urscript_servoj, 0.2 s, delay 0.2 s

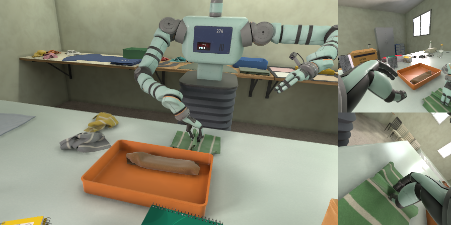R joints 41 24 -50 79 90 -69 -31, 433 -12 13, 0 2 -100, 0 100 2, 0, tips 14 37 101, 16 49 104, 4 50 104. L joints 17 92 -29 118 141 -16 -6, 442 273 271, 8 -71 -70, -96 12 -24, 40, tips 12 -13 104, 17 -65 105, 4 -65 105. Torso joints 288. Base. Camera 1283 77 470, -90 -22 -37, -25 97 3
servoj([0.7208, 0.4142, -0.8747, 1.3712, 1.5779, -1.2024, -0.5454]) # right
rq_move(255) # right
set_thumb([0.014, 0.037, 0.101]) # right
set_index([0.016, 0.049, 0.104]) # right
set_middle([0.004, 0.050, 0.104]) # right
servoj([0.2894, 1.6139, -0.5043, 2.0514, 2.4694, -0.2808, -0.1085]) # left
rq_move(129) # left
set_thumb([0.012, -0.013, 0.104]) # left
set_index([0.017, -0.065, 0.105]) # left
set_middle([0.004, -0.065, 0.105]) # left
set_torso([0.288])
set_base([0.000, 0.000, 0.0000])

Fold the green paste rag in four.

servoj([0.7225, 0.4163, -0.8758, 1.3759, 1.5769, -1.2047, -0.5390]) # right
set_thumb([0.017, 0.062, 0.086]) # right
set_index([0.017, 0.027, 0.093]) # right
set_middle([0.004, 0.039, 0.099]) # right
servoj([0.2917, 1.6136, -0.5060, 2.0505, 2.4689, -0.2815, -0.1073]) # left
set_index([0.017, -0.066, 0.105]) # left
set_middle([0.004, -0.066, 0.105]) # left
set_base([0.000, 0.000, 0.0006])
